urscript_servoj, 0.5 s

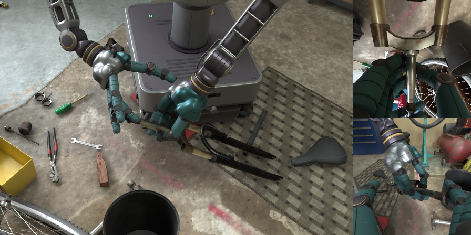R joints 103 106 41 84 -3 39 -58, 466 -255 422, 66 70 -25, 72 -69 -2, 198, tips 0 -115 232, 37 164 206, 0 111 236, -37 166 205. L joints 1 105 6 76 140 8 33, 541 -229 302, 8 -51 -86, 99 -3 11, 0, tips 0 11 231, 37 -4 234, 0 -12 235, -37 -3 233. Torso joints 17. Camera 1372 -420 1402, -62 18 -76, 20 98 7
servoj([1.7967, 1.8480, 0.7111, 1.4666, -0.0546, 0.6885, -1.0084]) # right
rq_move(5) # right
set_thumb([0.000, -0.115, 0.232]) # right
set_index([0.037, 0.164, 0.206]) # right
set_middle([0.000, 0.111, 0.236]) # right
set_ring([-0.037, 0.166, 0.205]) # right
servoj([0.0204, 1.8380, 0.1109, 1.3323, 2.4352, 0.1326, 0.5771]) # left
rq_move(255) # left
set_thumb([0.000, 0.011, 0.231]) # left
set_index([0.037, -0.004, 0.234]) # left
set_middle([0.000, -0.012, 0.235]) # left
set_ring([-0.037, -0.003, 0.233]) # left
set_torso([0.017])

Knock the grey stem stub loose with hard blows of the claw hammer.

servoj([1.8350, 1.8118, 0.7199, 1.5460, -0.0799, 0.5728, -1.0545]) # right
rq_move(0) # right
set_thumb([0.000, -0.116, 0.232]) # right
set_index([0.037, 0.164, 0.207]) # right
set_middle([0.000, 0.149, 0.215]) # right
set_ring([-0.037, 0.156, 0.214]) # right
servoj([0.0269, 1.8276, 0.1019, 1.3482, 2.4328, 0.1357, 0.5739]) # left
set_thumb([0.000, -0.005, 0.223]) # left
set_index([0.037, 0.005, 0.230]) # left
set_middle([0.000, 0.000, 0.230]) # left
set_ring([-0.037, 0.002, 0.231]) # left
